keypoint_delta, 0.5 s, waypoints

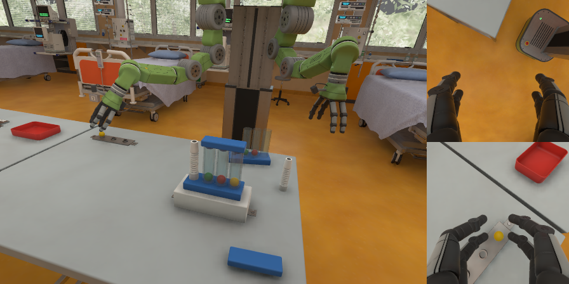R -456 349 891, -52 81 -27, -46 0 89, 36, tips 18 -26 147, 18 26 147, -18 26 146, -18 -26 146. L 437 278 831, -1 100 -1, -13 1 99, 126, tips 18 74 147, 18 -74 147, -18 -74 147, -18 74 147. Base. Camera 415, 2 41 91, 100 -5 0

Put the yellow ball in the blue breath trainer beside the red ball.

R500529500502500495497500503t500500500i500501500m500500500r500500500 L500501499 B500500500
